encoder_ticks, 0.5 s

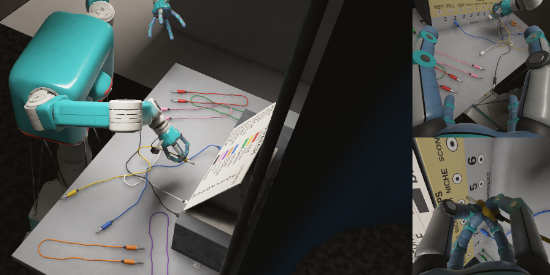R joints 115 40 -116 122 55 -71 -3, 486 -153 149, 68 -18 -71, -30 82 -50, 9, tips 0 -8 118, 17 0 122, 0 15 122, -4 0 116. L joints 80 136 -92 133 -4 50 -118, 292 350 298, 42 -82 -39, -23 -51 83, 126, tips 0 73 123, 73 0 123, 0 -73 123, -73 0 123. Torso joints 464. Base. Camera 590 -1265 1513, -2 67 -74, 98 18 13
3353,2500,725,3436,2673,1235,2017,9,0,-8,118,17,0,122,0,15,122,-4,0,116,2955,3596,1001,3558,2008,2615,702,126,0,73,123,73,0,123,0,-73,123,-73,0,123,464,0,0,2048

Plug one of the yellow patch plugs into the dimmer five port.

3223,2408,682,3275,2566,1287,2036,0,0,-2,114,-6,0,108,0,-6,109,4,0,111,2956,3596,998,3559,2008,2614,699,126,0,73,123,73,0,123,0,-73,123,-73,0,123,465,0,0,2048
